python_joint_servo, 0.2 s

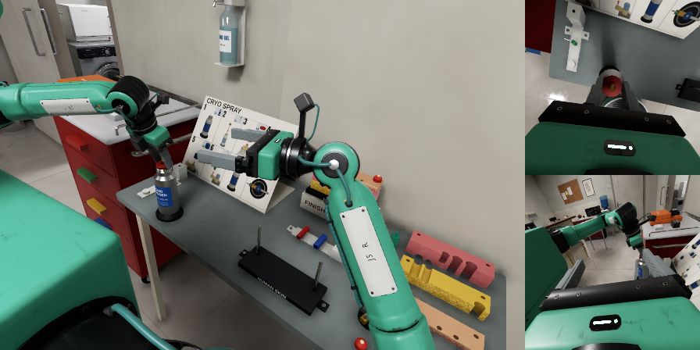R joints 46 37 -23 126 -63 59 -24, 434 -58 362, -11 99 -7, 99 10 -3, 110. L joints 90 54 -79 124 -102 91 65, 535 218 190, 33 -2 -94, -8 -100 0, 35. Torso joints 544. Base. Camera 49 -330 591, 76 37 -53, 47 -88 7
right.servo_j([0.805, 0.643, -0.408, 2.199, -1.104, 1.024, -0.426])
right.gripper.move(0.110)
left.servo_j([1.575, 0.935, -1.386, 2.158, -1.772, 1.587, 1.126])
left.gripper.move(0.035)
torso.move(0.544)
base.move(0.000, 0.000, 0.000)

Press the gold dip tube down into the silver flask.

right.servo_j([0.806, 0.642, -0.409, 2.198, -1.104, 1.025, -0.426])
left.servo_j([1.571, 0.936, -1.388, 2.159, -1.776, 1.584, 1.126])
left.gripper.move(0.052)
